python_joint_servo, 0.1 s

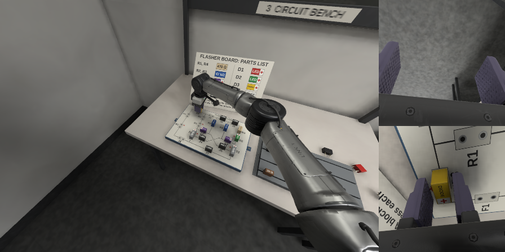R joints 84 28 -89 45 88 -85 -21, 701 -315 29, 0 0 -100, -62 79 0, 27. L joints 116 62 -100 86 101 -104 64, 526 452 264, 0 0 -100, 64 -77 0, 94. Torso joints 233. Base. Head -25 52. Camera 228 -32 556, 56 -26 -79, -42 -91 0
right.servo_j([1.462, 0.489, -1.560, 0.793, 1.531, -1.477, -0.362])
right.gripper.move(0.027)
left.servo_j([2.019, 1.084, -1.745, 1.495, 1.760, -1.807, 1.110])
left.gripper.move(0.094)
torso.move(0.233)
base.move(0.000, 0.000, 0.000)
head.move(-0.435, 0.906)

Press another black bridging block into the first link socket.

right.servo_j([1.499, 0.581, -1.547, 0.952, 1.531, -1.526, -0.295])
right.gripper.move(0.034)
left.servo_j([2.019, 1.085, -1.744, 1.499, 1.761, -1.806, 1.114])
